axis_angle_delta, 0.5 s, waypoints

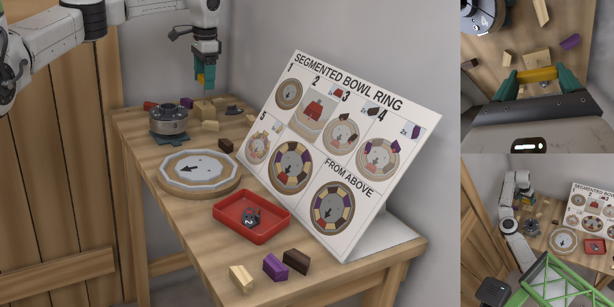R 855 -393 117, 0 0 -100, 96 28 0, 75. Base. Camera -337 -327 527, 87 -11 -48, -11 -99 4

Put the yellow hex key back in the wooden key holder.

position: 0.0 0.0 -0.2; rotation: -0.99 0.06 0.12 0.2; gripper: 9.2
base: 0.0 0.0 0.0
